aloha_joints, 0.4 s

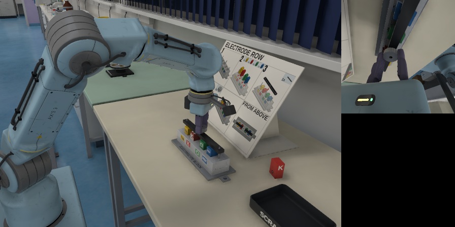R joints 56 34 64 98 -56 82 -132, 528 -111 99, 0 0 -100, -82 -57 0, 29. Torso joints 385. Base. Camera 153 -728 484, 38 82 -43, 91 -42 -1
[0.984, 0.585, 1.122, 1.712, -0.972, 1.436, -2.308, 0.40, 0.385, 0.000, 0.000, 0.000]

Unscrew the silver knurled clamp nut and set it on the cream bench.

[1.062, 0.763, 1.368, 1.680, -1.245, 1.613, -2.921, 0.00, 0.385, 0.000, 0.000, 0.000]
